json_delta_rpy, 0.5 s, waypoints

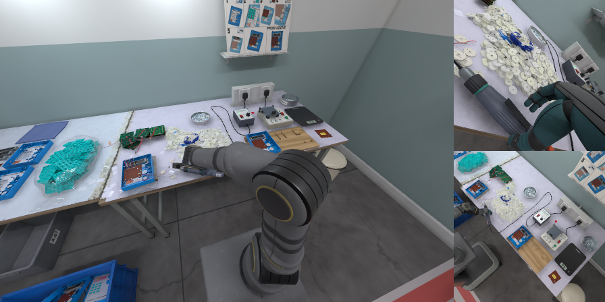R 451 107 42, 0 0 -100, 91 -41 0, 48, tips 13 9 105, 20 69 105, 6 70 105. Base. Head -17 45. Camera 17 135 574, 68 -21 -71, -29 -96 0

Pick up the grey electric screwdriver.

{"arm": {"position": {"x": -1.0, "y": 0.3, "z": -18.9}, "rotation": {"roll": 0.0, "pitch": -0.1, "yaw": -0.4}, "thumb": {"thumb_x": 0.1, "thumb_y": 0.0, "thumb_z": 0.0}, "index": {"index_x": 0.0, "index_y": -0.6, "index_z": 0.0}, "middle": {"middle_x": 0.0, "middle_y": -0.1, "middle_z": 0.0}}, "base": {"forward": 0.0, "left": 0.5, "turn_left": 0.0}}
